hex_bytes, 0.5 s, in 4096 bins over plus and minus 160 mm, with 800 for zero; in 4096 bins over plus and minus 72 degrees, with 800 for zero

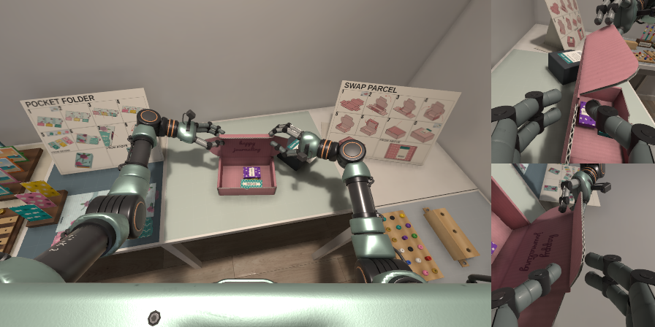R 97 527 453, -86 22 45, -6 -94 33, 25, tips 0 -22 145, 12 21 146, -12 20 146. L -92 567 487, 92 39 8, 13 -11 -99, 26, tips 0 22 145, 12 -21 146, -12 -21 147. Base. Head 0 56. Camera 1545, 0 83 56, 100 0 0

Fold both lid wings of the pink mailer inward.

686785693A0B722A1CCB98008008008008008008008008007977E97037DE736840CB1800800800800800800800800800800800800800800
